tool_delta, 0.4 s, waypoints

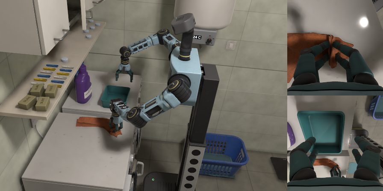R -82 1055 1778, 0 100 0, 100 0 -9, 94, tips 19 -55 131, 19 55 131, -19 55 131, -19 -55 131. L -112 1240 1402, 0 100 0, 68 0 -74, 3, tips 18 0 130, 19 -19 130, -19 -19 130, -19 1 130. Base. Camera 2106, 3 56 83, 100 -6 0

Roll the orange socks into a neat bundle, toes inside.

R500499501500500500501t500500500i500500500m500500500r500500500 L499496502500500500497t501475481i500540476m500537478r500466471 B500500500
